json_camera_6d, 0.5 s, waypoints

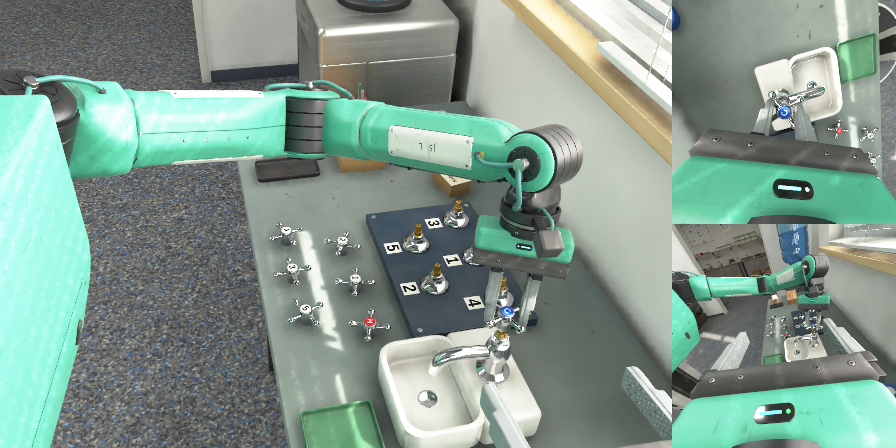R 178 132 534, -19 -49 85, 98 -7 17, 110. L 214 114 868, -9 91 41, -97 -17 16, 29. Camera 799, 1 -77 -64
{"right": {"position": [0.178, 0.132, 0.534], "rotation": [0.022, -0.870, -0.492, 0.982, -0.074, 0.174], "gripper": 0.110}, "left": {"position": [0.214, 0.114, 0.868], "rotation": [-0.212, 0.380, -0.900, -0.973, -0.171, 0.157], "gripper": 0.029}}

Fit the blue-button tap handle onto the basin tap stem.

{"right": {"position": [0.179, 0.133, 0.534], "rotation": [0.022, -0.870, -0.492, 0.982, -0.074, 0.174], "gripper": 0.110}, "left": {"position": [0.214, 0.120, 0.872], "rotation": [-0.212, 0.379, -0.901, -0.973, -0.172, 0.157], "gripper": 0.020}}
